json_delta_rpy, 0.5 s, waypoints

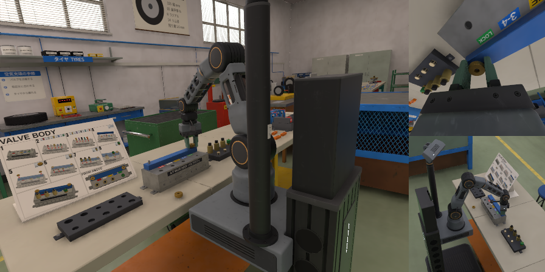R 451 -95 963, 1 0 -100, 44 90 0, 30. Base. Camera -322 617 1262, 67 -70 -24, -73 -68 -7

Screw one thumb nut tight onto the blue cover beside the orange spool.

{"arm": {"position": {"x": 0.4, "y": 0.7, "z": 0.3}, "rotation": {"roll": 0.5, "pitch": 0.0, "yaw": -18.5}, "grip": 0.00}, "base": {"forward": 0.0, "left": 0.0, "turn_left": 0.1}}
